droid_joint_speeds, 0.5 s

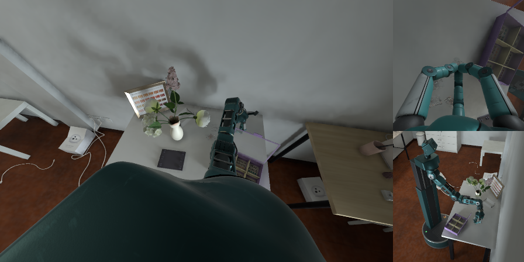R joints -21 39 59 -28 -73 -168, 599 98 106, -11 -38 -92, -99 -3 13, 2, tips 0 -10 151, 6 4 150, -9 5 151. Torso joints 679. Base. Head 38 58. Camera 84 43 809, 42 33 -85, 62 -79 0

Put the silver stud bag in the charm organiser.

[0.27, -0.21, 1.04, 0.08, -0.20, -0.07, 1.00, 0.000, 0.000, 0.000, 0.000, 0.000, 0.000, 0.000, 0.000, 0.000, 0.000, 0.000, 0.000, 0.000, 0.00, 0.00]
